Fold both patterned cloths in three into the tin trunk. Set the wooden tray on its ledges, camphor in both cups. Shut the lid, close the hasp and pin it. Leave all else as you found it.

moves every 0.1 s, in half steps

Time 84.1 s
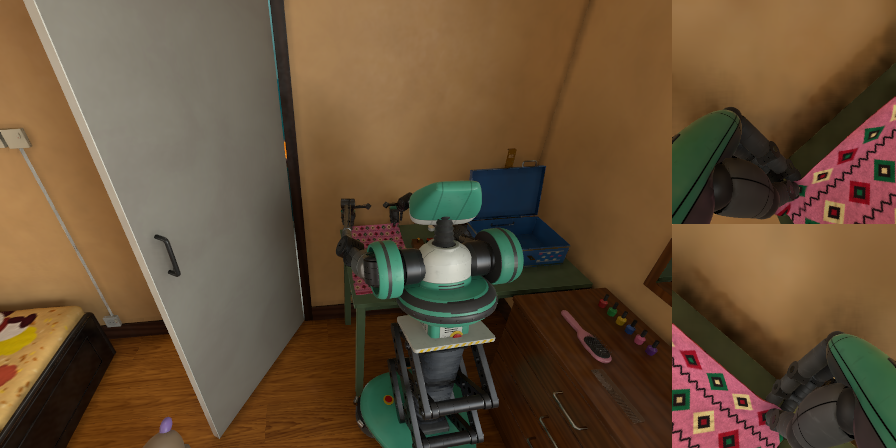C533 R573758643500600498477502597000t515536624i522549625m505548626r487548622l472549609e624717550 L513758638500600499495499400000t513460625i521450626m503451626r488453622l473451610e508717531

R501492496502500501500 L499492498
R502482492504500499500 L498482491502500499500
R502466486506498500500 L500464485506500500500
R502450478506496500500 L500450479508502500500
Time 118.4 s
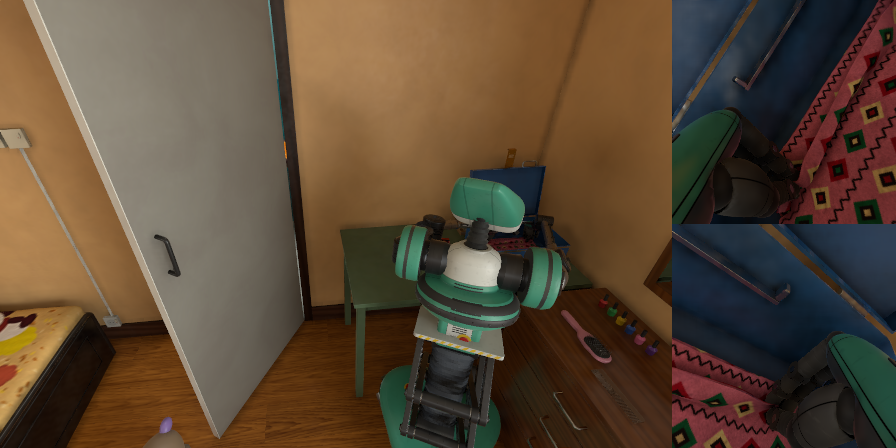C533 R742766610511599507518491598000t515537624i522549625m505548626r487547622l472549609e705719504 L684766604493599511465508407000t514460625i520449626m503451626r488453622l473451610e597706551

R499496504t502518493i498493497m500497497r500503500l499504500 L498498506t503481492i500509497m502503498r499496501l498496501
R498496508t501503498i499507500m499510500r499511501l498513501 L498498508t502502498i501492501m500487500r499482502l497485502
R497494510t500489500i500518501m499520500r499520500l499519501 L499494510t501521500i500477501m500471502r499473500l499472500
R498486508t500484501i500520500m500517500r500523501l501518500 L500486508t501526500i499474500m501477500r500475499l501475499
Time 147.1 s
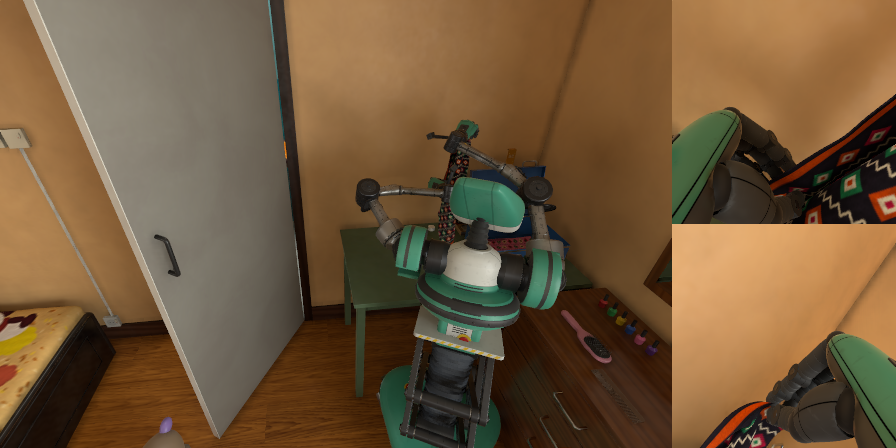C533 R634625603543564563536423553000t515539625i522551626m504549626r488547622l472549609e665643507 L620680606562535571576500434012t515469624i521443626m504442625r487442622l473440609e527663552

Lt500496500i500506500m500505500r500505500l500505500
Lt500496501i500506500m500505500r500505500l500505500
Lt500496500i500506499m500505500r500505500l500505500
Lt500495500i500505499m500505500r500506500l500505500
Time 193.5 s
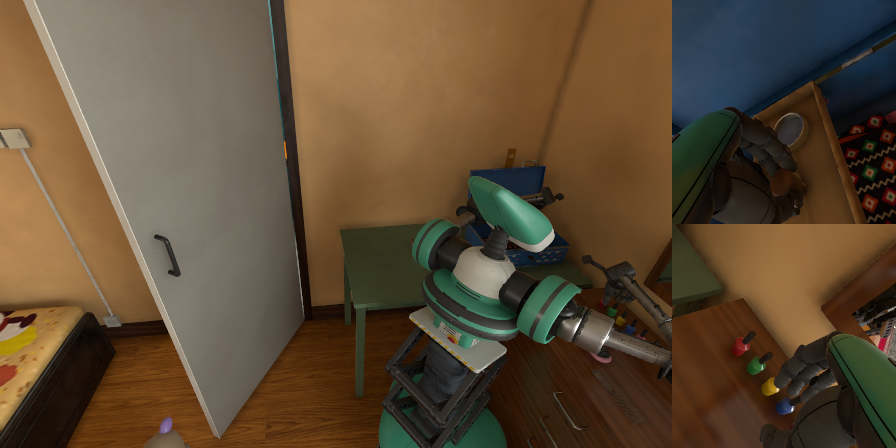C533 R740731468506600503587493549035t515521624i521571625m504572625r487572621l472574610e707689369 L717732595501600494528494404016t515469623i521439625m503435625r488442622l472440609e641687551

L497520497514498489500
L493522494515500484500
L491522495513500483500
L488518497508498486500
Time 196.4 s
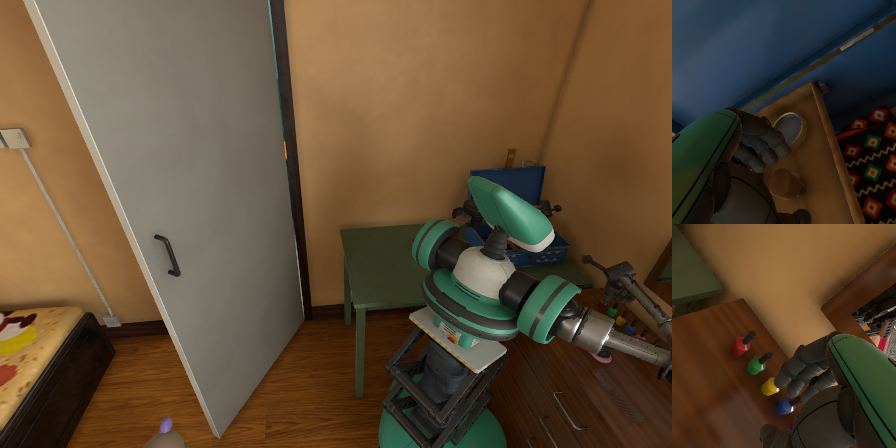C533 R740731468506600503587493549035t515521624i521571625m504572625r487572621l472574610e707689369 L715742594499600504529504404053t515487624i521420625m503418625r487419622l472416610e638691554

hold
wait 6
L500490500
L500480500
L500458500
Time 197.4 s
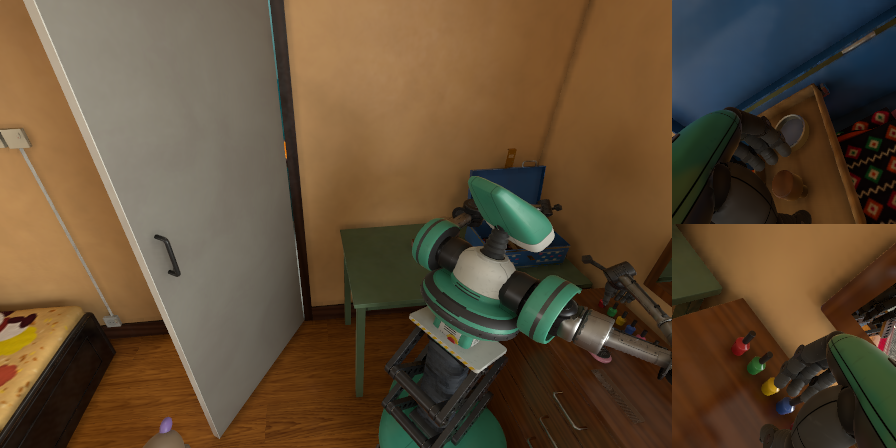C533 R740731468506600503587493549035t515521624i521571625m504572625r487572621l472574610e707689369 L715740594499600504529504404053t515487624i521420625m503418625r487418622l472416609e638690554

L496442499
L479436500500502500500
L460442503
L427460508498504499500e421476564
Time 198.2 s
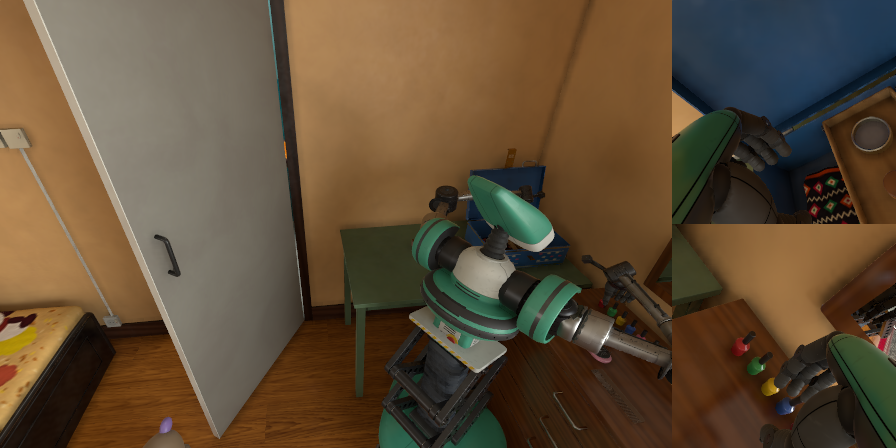C533 R740730468506600503587493549035t515521624i521571625m504572625r487572621l472574610e707689369 L690724596500600505523505403053t515487624i521420625m503418625r487418622l472416609e611683572

L393504525498510501500
L395514538498510501500
L397524545498510501500e390510512
L400528550498510501500e389512503
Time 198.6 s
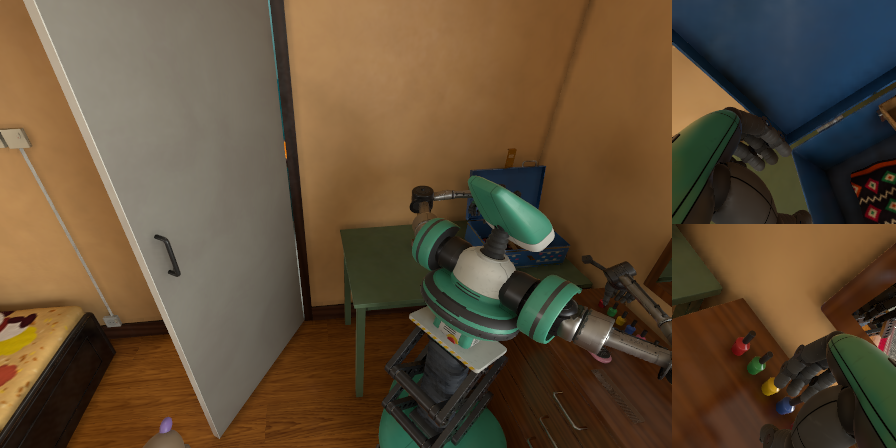C533 R740731468506600503587493549035t515521624i521571625m504572625r487572621l472574610e707689369 L671726602500600504517504401053t515487624i521420625m503418625r487418622l472416609e587685578

L402526551499512502500e395514495
L402526551499512502500e396514486
L402526551500510500500e398512479
L404528551500510500500
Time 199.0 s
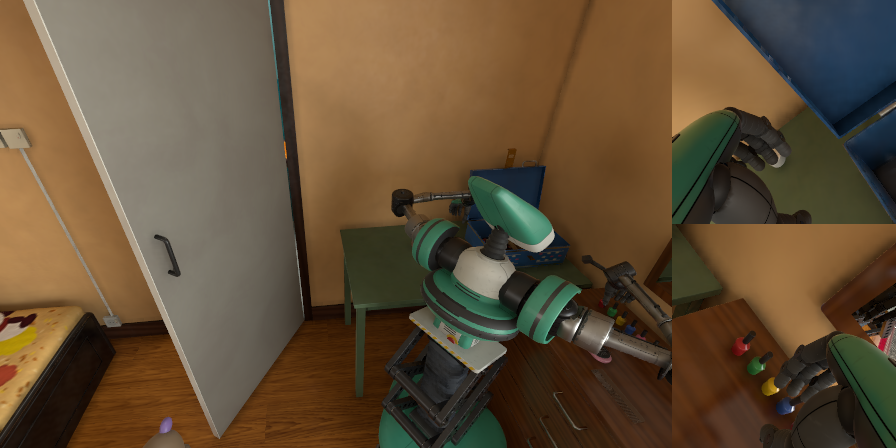C533 R740731468506600503587493549035t515521624i521571625m504572625r487572621l472574610e707689369 L647732614500600504507504400053t515487624i521420625m503418625r487418622l472416609e565688575

L409532555500510500500
L423542563500510500500
L439552572500510500500
L450560577500510500500
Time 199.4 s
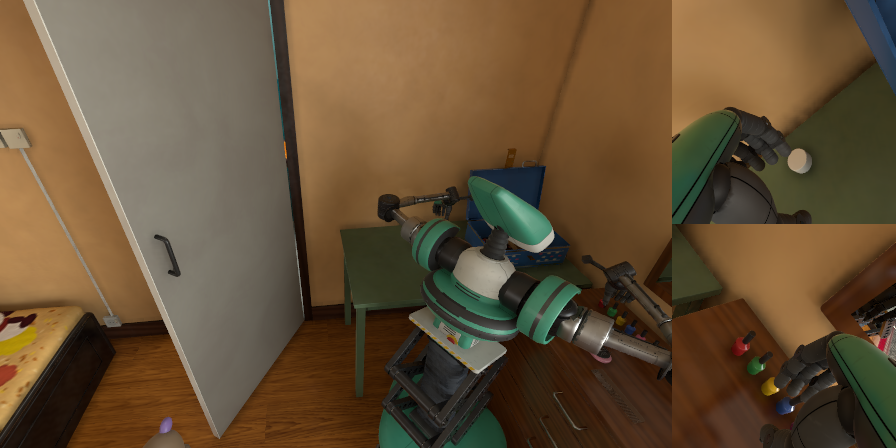C533 R740730468506600503587493549035t515521624i521571625m504572625r487572621l472574610e707689369 L631741627500600503500503400053t515487624i521420625m503418625r487418622l472416609e551691570

L456562579500508500500
L465552565500508500500
L476536547
L488518526
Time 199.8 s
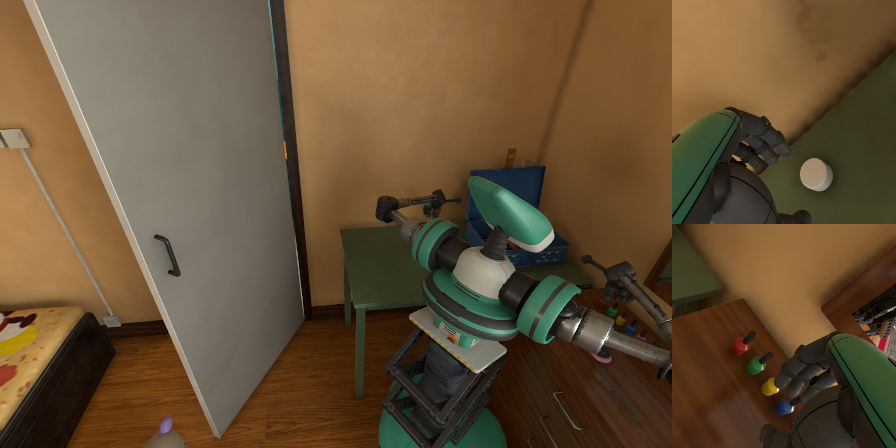C533 R740731468506600503587493549035t515521624i521571625m504572625r487572621l472574610e707689369 L624752640500600503494503400053t515487624i521419625m503418625r487418622l472416609e550692569

hold
hold
hold
L506518508500502500500
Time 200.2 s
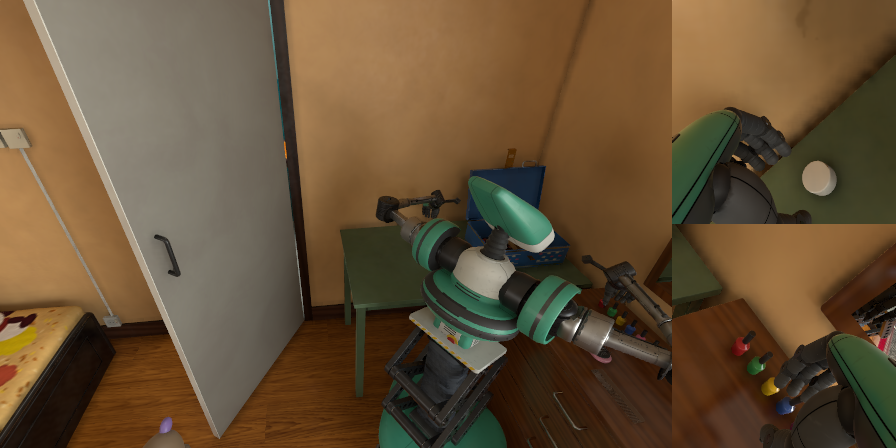C533 R740731468506600503587493549035t515521624i521571625m504572625r487572621l472574610e707689369 L623752642500600503494503400053t515487624i521419625m503418625r487418622l472416609e550692569

L513538514502502501500
L516554517
L513556514
L506548508
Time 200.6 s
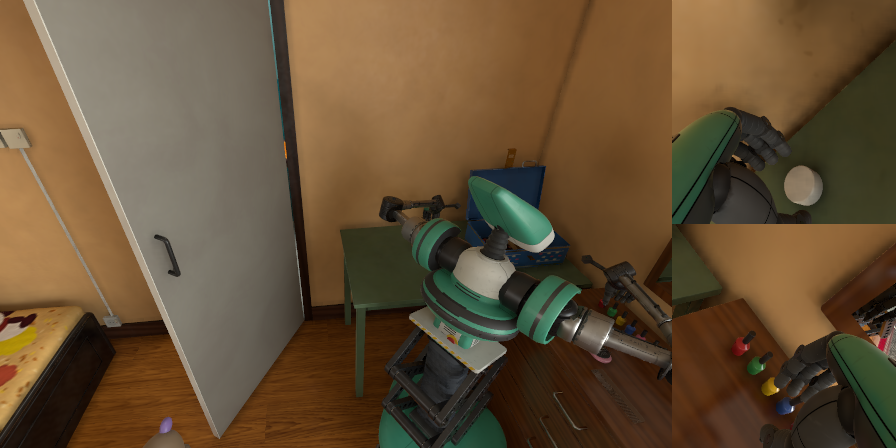C533 R740731468506600503587493549035t515521624i521571625m504572625r487572621l472574610e707689369 L626761644499600503493503400053t515487624i521419625m503418625r487418622l472416609e556694572

L501536502
L500520500
hold
hold
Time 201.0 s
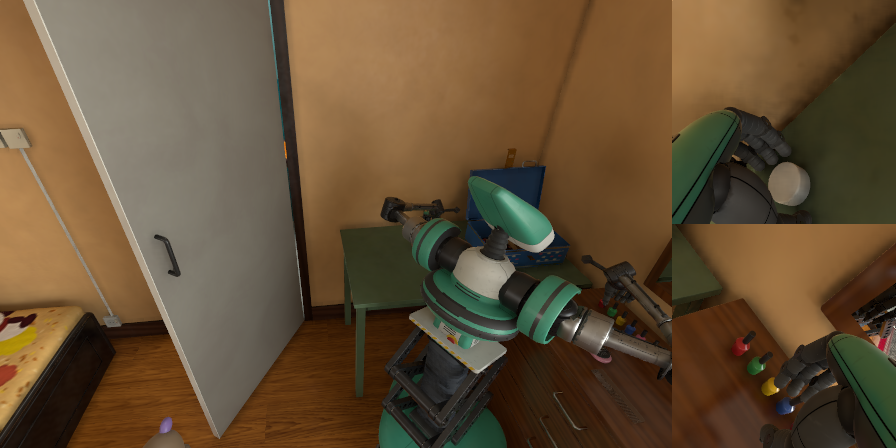C533 R740731468506600503587493549035t515521624i521571625m504572625r487572621l472574610e707689369 L626767645500600504493504400053t515487624i521419625m503418625r487418622l472416609e557695572

hold
Lt500494500i500505500m501505500r500505500l500504500
hold
Li500505500m500505500r500505500l500504500
Lt500497500i500504500m500504500r500505500l500504500
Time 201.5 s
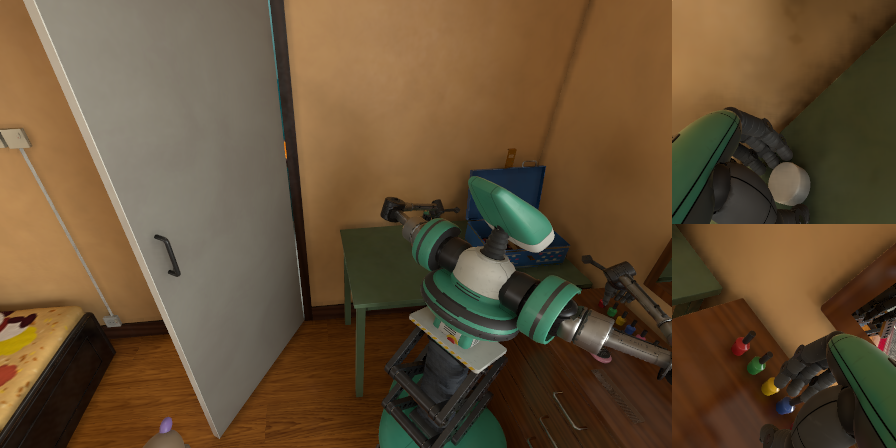C533 R740731468506600503587493549035t515521624i521571625m504572625r487572621l472574610e707689369 L626767645500600504493504400042t515482624i521425625m504424625r488424622l473421609e557695572

Lt500497500i500504500m500504500r500505500l500504500
Lt500497500i500504500m500504500r500505500l500504500
Lt500497500i500504500m500504500r500505500l500504500
Lt500497500i500504500m500504500r500505500l500504500
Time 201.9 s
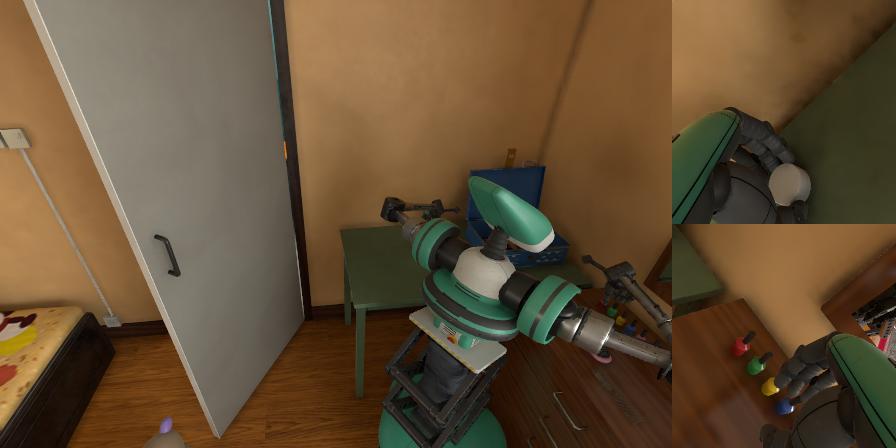C533 R740731468506600503587493549035t515521624i521571625m504572625r487572621l472574610e707689369 L626767645500600504493504400034t515479624i521430625m504429625r488431622l473426609e557695572

Lt500497500i500503500m500504500r500505500l500504500
Lt500502500i500501500m500501500r500505500l500504500
Lt500496500r500502500l500505500
Lt501490498i499503499m500501499
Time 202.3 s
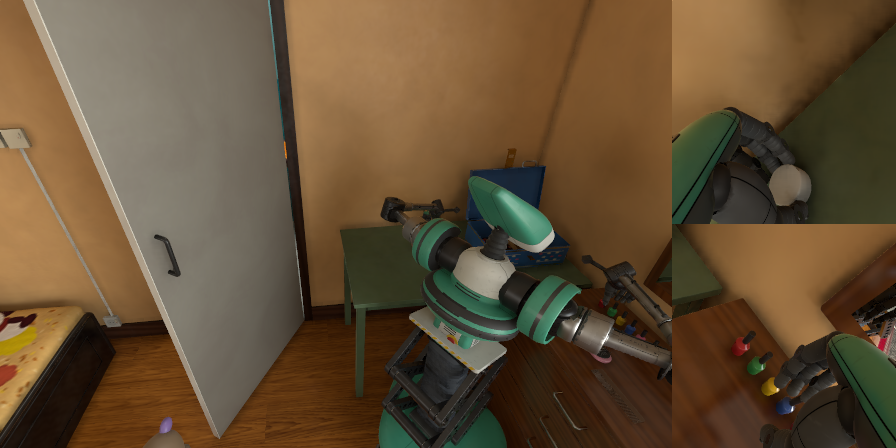C533 R740731468506600503587493549035t515521624i521571625m504572625r487572621l472574610e707689369 L626767645500600504493504400033t515479624i521431625m504430625r488436622l473431609e557695572

Lt501485497i499506499m500502499
Lm500504499
Li500509499m500506499r500501500l500501500
Li500509498
Ll500501500
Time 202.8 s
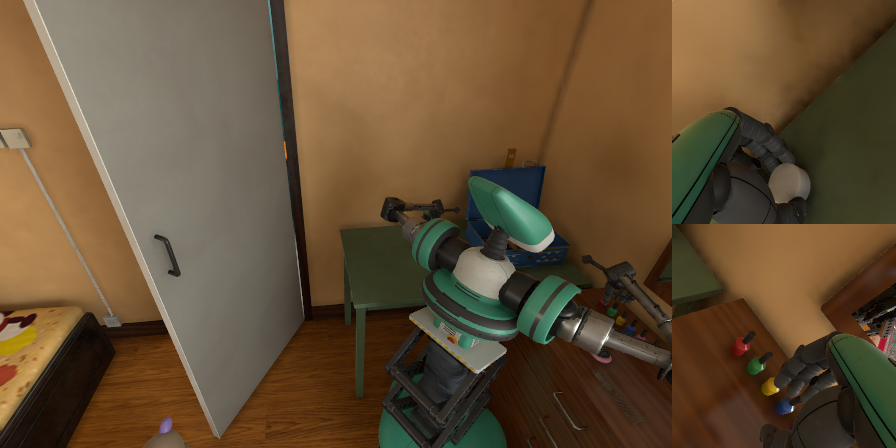C533 R740731468506600503587493549035t515521624i521571625m504572625r487572621l472574610e707689369 L626767645500600504493504400030t515476624i521431626m504430625r488436622l473433609e557695572

Lt500490498i499507498
Lt500492499i499506499m500504499
L498492499
L498480499
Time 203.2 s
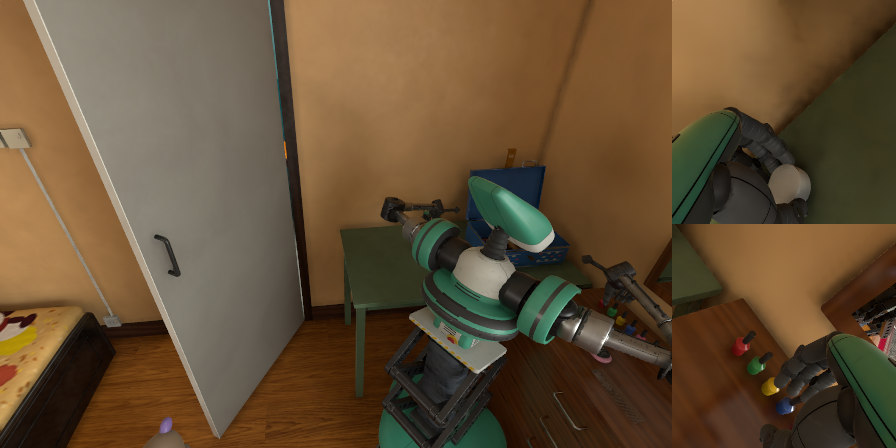C533 R740731468506600503587493549035t515521624i521571625m504572625r487572621l472574610e707689369 L626767645500600504493504400031t515477624i521432625m503431625r488436622l473434609e557695572

L502458492t500490498i500505499
L506436479
L511416464
L514408452
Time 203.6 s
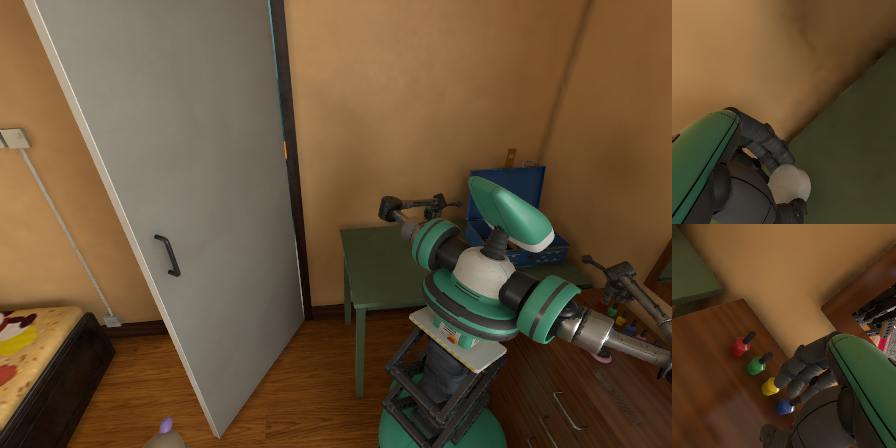C533 R740731468506600503587493549035t515521624i521571625m504572625r487572621l472574610e707689369 L627757642500600504493504400030t515477624i521432626m503431625r488436622l473434609e553693571

L516404444t500488497i500506498
L517404442t501487497i500507498m501504499
L521406444t501486497
L531412444t501487497m501505498
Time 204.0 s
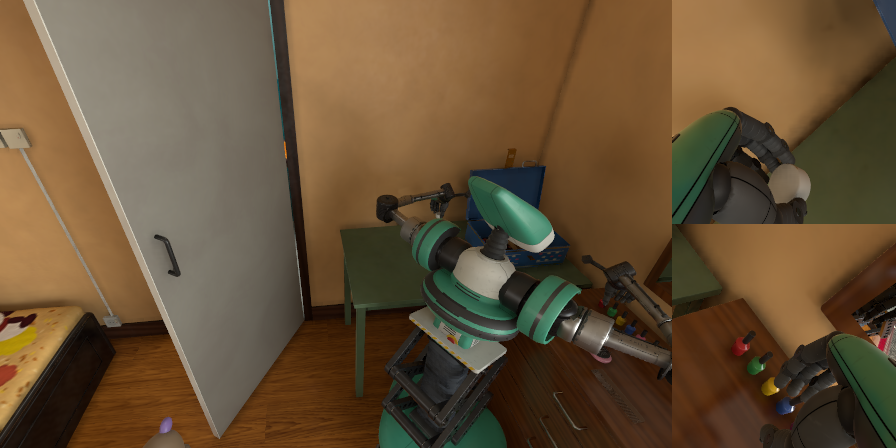C533 R740731468506600503587493549035t515521624i521571625m504572625r487572621l472574610e707689369 L631735630500600505494505400030t515476624i521432625m504430626r488436622l473434609e550691569

L551424448e530484517
L574440455e557480525
L591452460e573474529
L599462460
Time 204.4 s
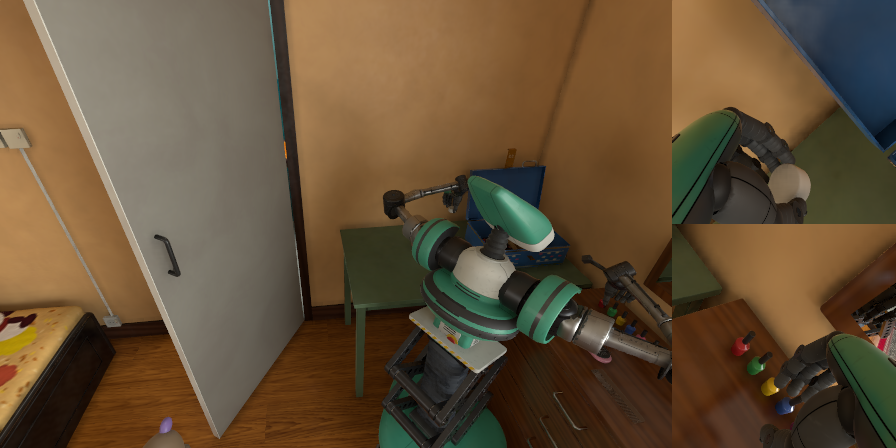C533 R740730468506600503587493549035t515521624i521571625m504572625r487572621l472574610e707689369 L644722620500600504493504400030t515476624i521432625m504430625r488436622l473434609e560687574

L601458461
L600458463
L599462462
L598468464
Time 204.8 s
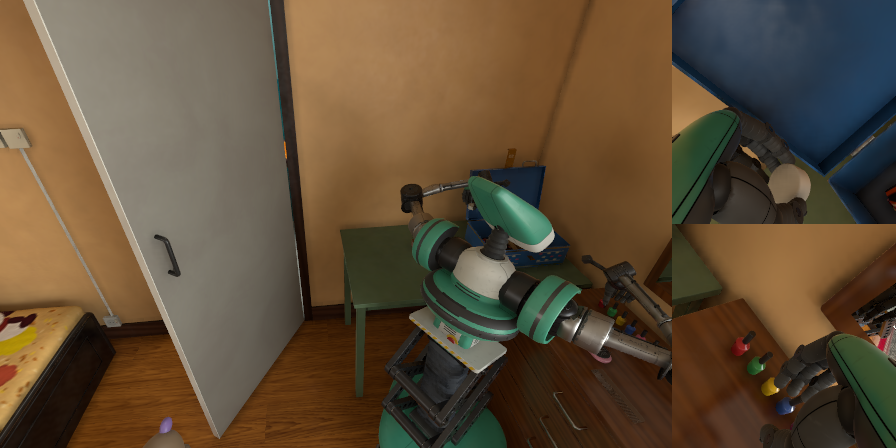C533 R740730468506600503587493549035t515521624i521571625m504572625r487572621l472574610e707689369 L665714612500600504494504400030t515476624i521432625m504430625r488436622l473434609e580682577

L599482475
L601506488e593490489
L602528501e592496483
L602540507
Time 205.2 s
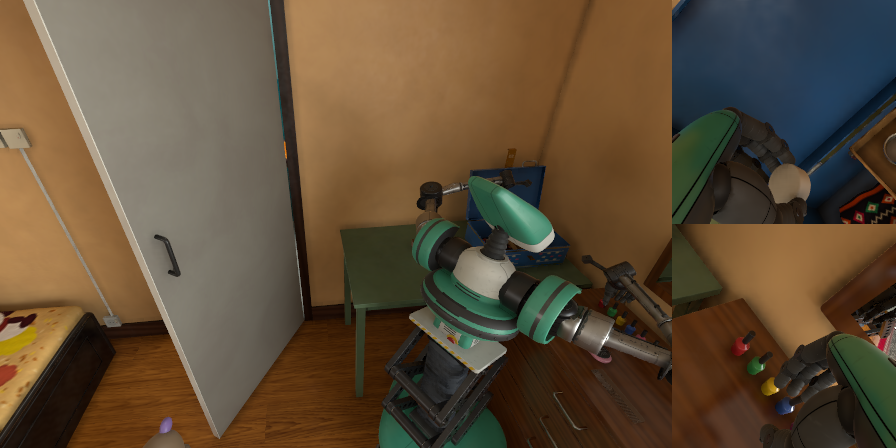C533 R740731468506600503587493549035t515521624i521571625m504572625r487572621l472574610e707689369 L684713609499600503493503400030t515476624i521432625m504430625r488436622l473434609e601680575

L604544509
L604546509
L593548510
L573554507
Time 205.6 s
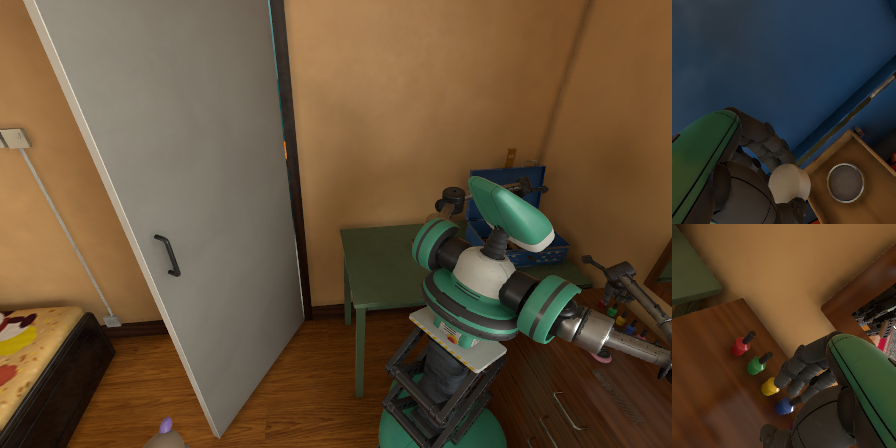C533 R740731468506600503587493549035t515521624i521571625m504572625r487572621l472574610e707689369 L707724611499600503493503400030t515476624i521432625m504430625r488436622l473434609e622684567

L546552505
L520544504
L503530505
Lt501492498i499505499m500504499
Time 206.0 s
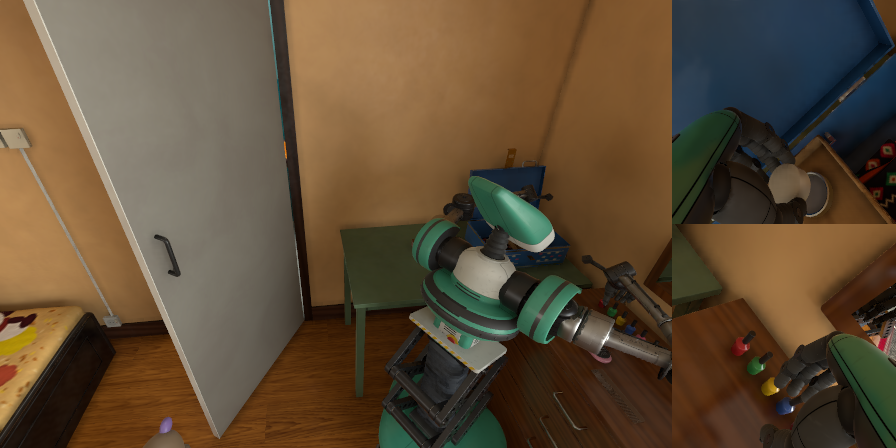C533 R740731468506600503587493549035t515521624i521571625m504572625r487572621l472574610e707689369 L714733611499600503493503400030t515476624i521432625m504430625r488436622l473434609e629688562

L499502502
hold
L500500500
L498508501
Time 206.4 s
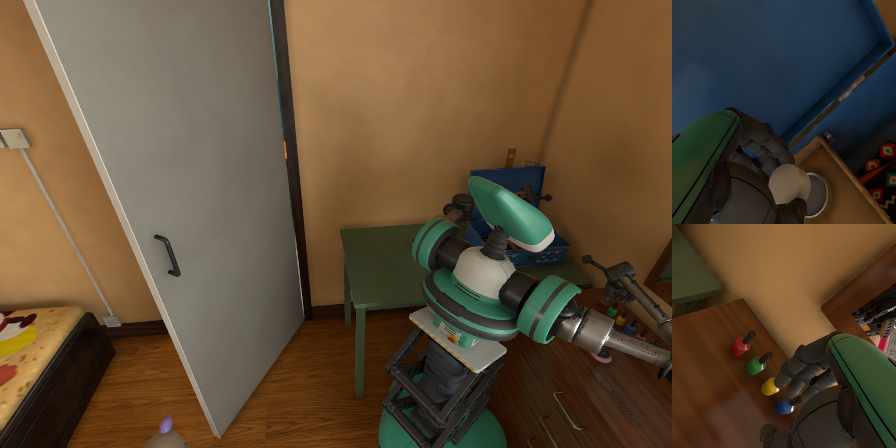C533 R740731468506600503587493549035t515521624i521571625m504572625r487572621l472574610e707689369 L714733612500600504493504400031t515477624i521432625m504430625r488436622l473434609e629688562

L495522503
L495536503e494510505
L498540501e495512503
L499536502502500499500e498512501
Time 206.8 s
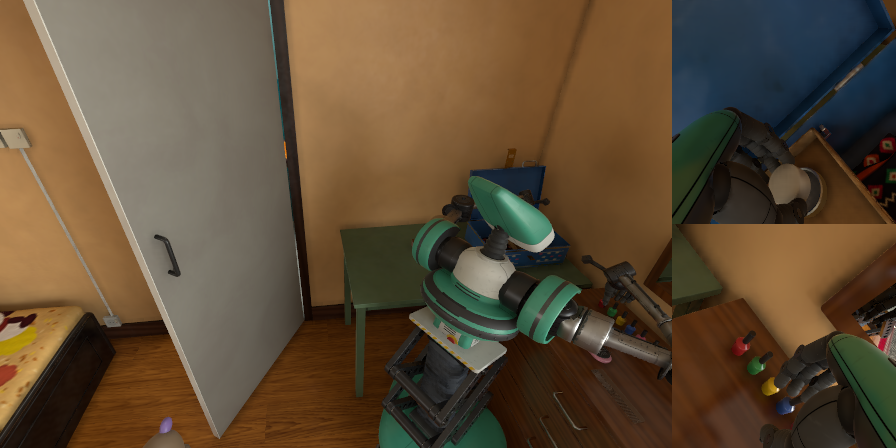C533 R740731468506600503587493549035t515521624i521571625m504572625r487572621l472574610e707689369 L713740612500600504493504400031t515477624i521432625m504430625r488436622l473434609e628690563

L500530500
L498518499500500500500
L498508499
hold
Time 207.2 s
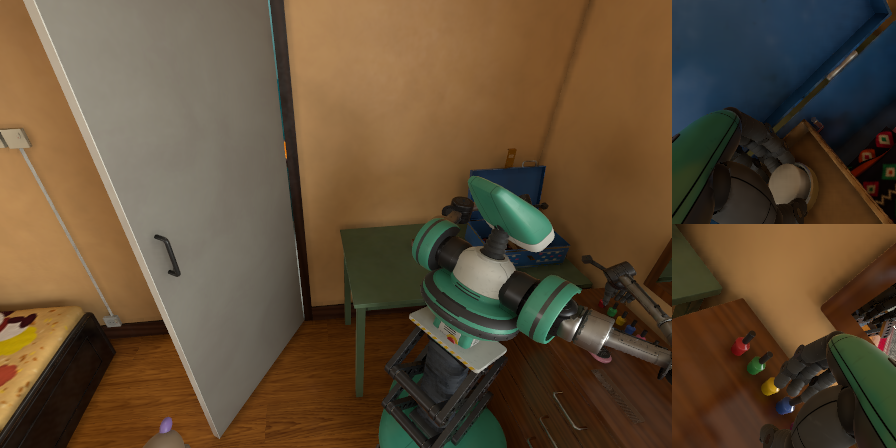C533 R740731468506600503587493549035t515521624i521571625m504572625r487572621l472574610e707689369 L713744612500600504493504400031t515477624i521432625m504430625r488436622l473434609e628692563

hold
Lt500493499i500504499m500503499
Lt500498500i500501500m500501500
Lt500501500i500499500m500499500r500499500l500499500
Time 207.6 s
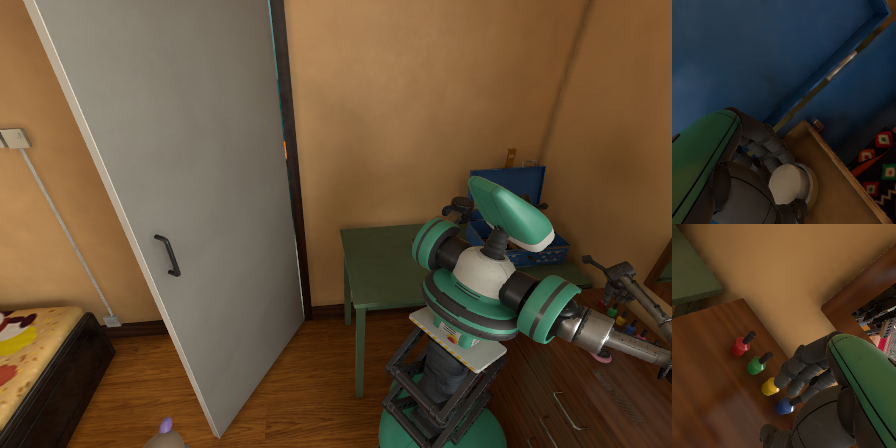C533 R740731468506600503587493549035t515521624i521571625m504572625r487572621l472574610e707689369 L713744612500600504493504400031t515477624i521432625m504430625r488436622l473434609e628692563

Lt500501500i500498500m500498500r500498500l500498500
Lt500502500i500498500m500498500r500497500l500497500
Lt500502500i500498500m500498500r500497500l500497500
Lt500505500i500494500m500494500r500492500l500492500
